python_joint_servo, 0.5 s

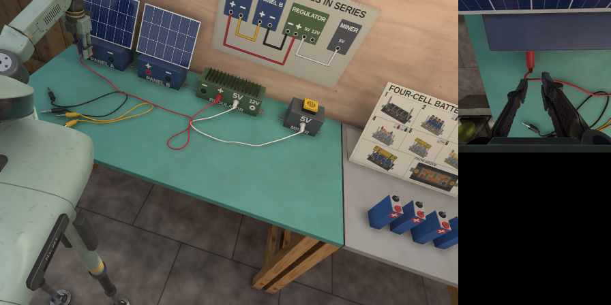R joints -42 113 82 55 75 110 -5, 825 125 1044, 0 0 -100, -21 -98 0, 26. Torso joints 594. Base. Camera -163 -396 1761, 64 -12 -76, 7 -98 21
arm.servo_j([-0.726, 1.978, 1.425, 0.952, 1.309, 1.919, -0.095])
arm.gripper.move(0.026)
torso.move(0.594)
base.move(0.000, 0.000, 0.000)

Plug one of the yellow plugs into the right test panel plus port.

arm.servo_j([-1.043, 2.002, 1.232, 1.496, 1.141, 1.915, -0.261])
